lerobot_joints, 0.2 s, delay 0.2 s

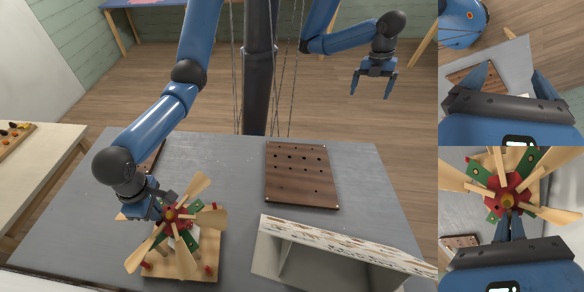R joints 31 43 55 2 -98 75, 590 -514 200, 2 4 -100, 96 -27 1, 9. L joints 17 -20 143 0 -112 -66, 310 287 233, 19 6 -98, 73 66 18, 94. Torso joints 818. Base. Camera 845 -347 721, -65 6 -76, 19 98 -8
{"right_j1.pos": 31.2, "right_j2.pos": 42.5, "right_j3.pos": 54.8, "right_j4.pos": 2.2, "right_j5.pos": -97.6, "right_j6.pos": 75.0, "right_grip.pos": 10, "left_j1.pos": 17.2, "left_j2.pos": -19.9, "left_j3.pos": 143.3, "left_j4.pos": -0.1, "left_j5.pos": -112.1, "left_j6.pos": -65.7, "left_grip.pos": 100, "t1.pos": 817.9, "forward.pos": 0.0, "left.pos": 0.0, "turn_left.pos": 0.0}

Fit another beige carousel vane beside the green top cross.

{"right_j1.pos": 31.2, "right_j2.pos": 42.6, "right_j3.pos": 54.2, "right_j4.pos": 2.2, "right_j5.pos": -97.1, "right_j6.pos": 74.8, "right_grip.pos": 25, "left_j1.pos": 17.1, "left_j2.pos": -19.9, "left_j3.pos": 143.3, "left_j4.pos": -0.1, "left_j5.pos": -112.2, "left_j6.pos": -65.6, "left_grip.pos": 100, "t1.pos": 817.9, "forward.pos": 0.0, "left.pos": 0.1, "turn_left.pos": 0.0}
